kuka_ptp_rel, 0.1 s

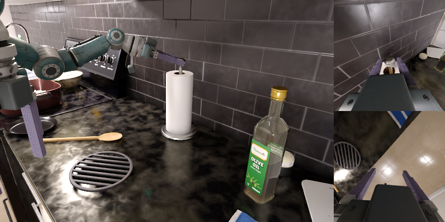R joints 85 5 -79 93 -94 101 -92, 294 23 231, 0 0 -100, 0 -100 0, 80. L joints 24 48 27 65 56 -45 -29, 468 591 281, 90 28 -35, 29 -96 -1, 43. Torso joints 729. Camera 555 -212 436, -15 91 -39, 99 16 0

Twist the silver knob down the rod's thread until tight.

L: PTP_REL {A1 0.60, A2 -2.66, A3 -1.90, A4 3.63, A5 -13.42, A6 -1.10, A7 12.37}
